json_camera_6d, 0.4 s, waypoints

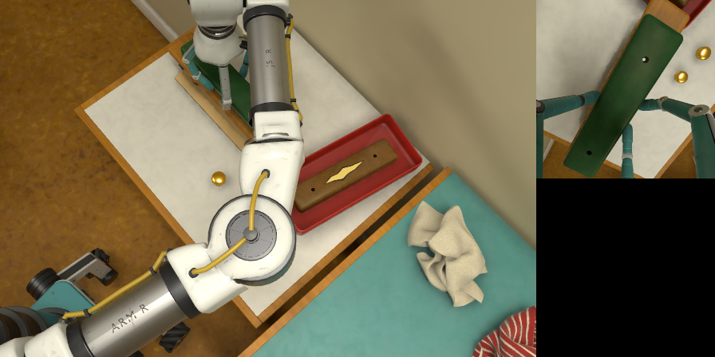R -85 -171 988, -4 32 95, -75 62 -24, 50, tips 0 -46 199, 20 15 197, -19 14 197. Camera 1018, 3 -33 -94
{"arm": {"position": [-0.085, -0.171, 0.988], "rotation": [0.663, 0.716, -0.219, -0.748, 0.619, -0.241], "gripper": 0.050, "thumb": [0.000, -0.046, 0.199], "index": [0.020, 0.015, 0.197], "middle": [-0.019, 0.014, 0.197]}}

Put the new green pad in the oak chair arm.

{"arm": {"position": [-0.086, -0.167, 0.998], "rotation": [0.663, 0.716, -0.219, -0.748, 0.619, -0.240], "gripper": 0.035, "thumb": [0.000, -0.017, 0.193], "index": [0.021, -0.004, 0.194], "middle": [-0.023, -0.003, 0.195]}}
